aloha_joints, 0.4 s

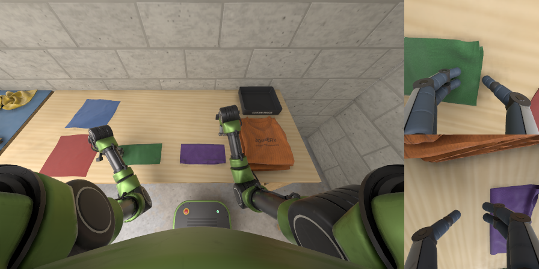R joints -14 12 111 -10 -84 -167, 562 -117 92, 0 0 -100, -100 2 0, 40, tips 0 -29 146, 12 28 146, -12 28 147. L joints 34 8 105 -31 -92 -127, 423 514 25, 0 -7 -100, -7 100 -7, 39, tips 0 28 146, 12 -28 147, -12 -27 147. Torso joints 580. Base. Head 0 58. Camera 102 1 771, 53 0 -85, 0 -100 0
[0.601, 0.137, 1.831, -0.537, -1.609, -2.220, 0.31, 0.000, 0.028, 0.146, 0.012, -0.028, 0.147, -0.012, -0.027, 0.147, -0.247, 0.204, 1.940, -0.167, -1.459, -2.918, 0.31, 0.000, -0.029, 0.146, 0.012, 0.028, 0.146, -0.012, 0.028, 0.147, 0.580, 0.000, 0.000, 0.000, 0.000, 1.011]

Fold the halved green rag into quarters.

[0.602, 0.129, 1.812, -0.539, -1.582, -2.206, 0.31, 0.000, 0.029, 0.146, 0.012, -0.028, 0.147, -0.012, -0.027, 0.147, -0.248, 0.205, 1.937, -0.167, -1.459, -2.918, 0.31, 0.000, -0.028, 0.146, 0.012, 0.028, 0.146, -0.012, 0.028, 0.147, 0.580, 0.000, 0.000, 0.000, 0.000, 1.012]
